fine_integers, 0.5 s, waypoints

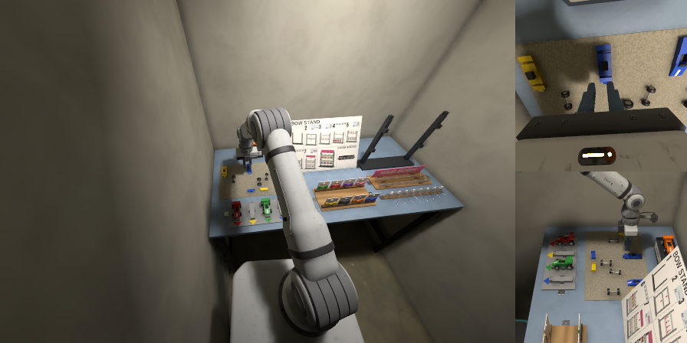R 688 168 859, -2 0 -100, 7 -100 0, 19. Base. Head -3 48. Camera 3 146 1563, 67 -3 -74, -5 -100 0
68802,16810,85924,31388,1138,-256,1911,0,0,0,-518,8311

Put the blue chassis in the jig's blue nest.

71628,16115,84612,31364,1121,-109,1844,-9,0,0,-516,8308
